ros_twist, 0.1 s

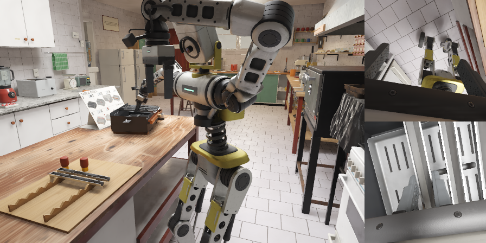R 70 -797 140, 34 -24 -91, -59 -81 -1, 22. L 341 216 427, 0 0 -100, 0 -100 0, 110. Base. Camera 615 837 527, -47 -84 -27, -87 49 -1

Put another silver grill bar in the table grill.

right_twist: {linear: {x: -0.005, y: 0.000, z: -0.035}, angular: {x: 0.00, y: 0.00, z: 0.00}}
right_gripper: {position: 0.000}
left_twist: {linear: {x: 0.000, y: 0.000, z: 0.000}, angular: {x: 0.00, y: 0.00, z: 0.00}}
left_gripper: {position: 0.110}
cmd_vel: {linear: {x: 0.000, y: 0.000}, angular: {z: 0.00}}
